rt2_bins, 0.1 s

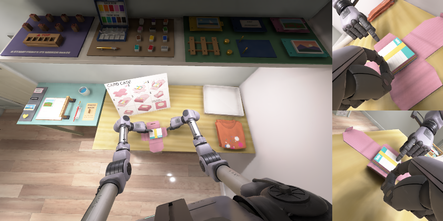R 406 -122 22, 1 17 -99, 5 98 17, 0, tips 33 78 94, 25 100 124, 5 40 64, -11 38 58, -27 36 55. L 437 115 10, -2 -16 -99, 12 98 -16, 0, tips 33 -78 94, 26 -109 120, 5 -40 64, -11 -38 58, -27 -36 55. Base. Camera 215 -14 928, 36 -9 -93, -24 -97 0

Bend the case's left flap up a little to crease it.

0 128 133 130 130 127 128 255 128 128 128 128 129 128 128 128 128 128 128 128 128 128 128 128 128 128 128 128 128 255 128 128 128 128 127 128 128 128 128 128 128 128 128 128 128 128 128 128
